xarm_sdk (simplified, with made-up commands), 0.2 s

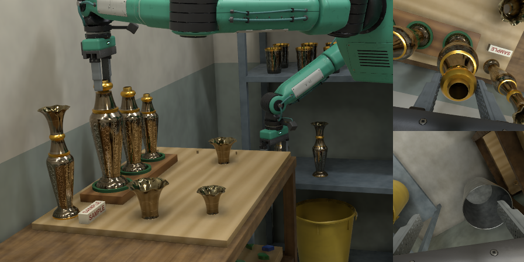R 561 -126 746, 0 0 -100, 0 100 0, 110. L 576 595 1140, 0 1 -100, -47 88 1, 50. Base. Camera -692 1599 1394, 67 -71 -24, -74 -67 -6
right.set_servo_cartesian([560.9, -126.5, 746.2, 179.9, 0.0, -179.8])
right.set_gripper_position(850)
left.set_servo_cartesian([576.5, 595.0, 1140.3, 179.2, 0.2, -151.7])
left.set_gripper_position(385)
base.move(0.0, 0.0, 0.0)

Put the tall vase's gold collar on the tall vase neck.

right.set_servo_cartesian([560.8, -126.7, 746.2, 179.9, 0.0, -179.8])
left.set_servo_cartesian([576.3, 594.7, 1134.9, 179.3, 0.2, -151.7])
left.set_gripper_position(310)
base.move(0.0, -0.2, 0.0)
